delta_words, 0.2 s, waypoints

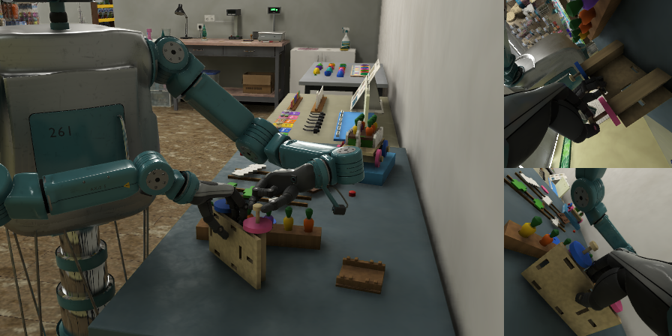R -45 455 954, 36 93 4, 75 -31 59, 19, tips 15 29 125, 24 63 125, 7 63 125. L 15 390 920, -54 20 -82, 83 0 -55, 6, tips 15 -32 124, 16 -60 125, 7 -45 63. Base. Camera 1403, 0 32 95, 100 0 0

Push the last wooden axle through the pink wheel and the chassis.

R close 1t500500500i500500500 L down 8 tipaway 0 close 6t503478492i504521491m500500500 B500500500
